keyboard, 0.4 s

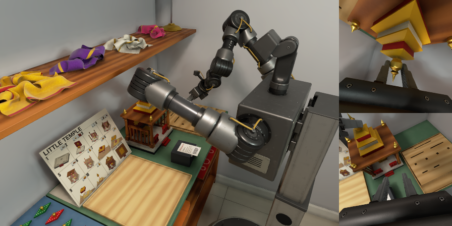R 110 575 1115, -49 77 41, 64 0 77, 34. L -133 562 1179, -26 58 77, -95 0 -32, 29. Base. Camera 884, 0 51 86, 100 0 0

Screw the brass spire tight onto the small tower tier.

L> e17 x6
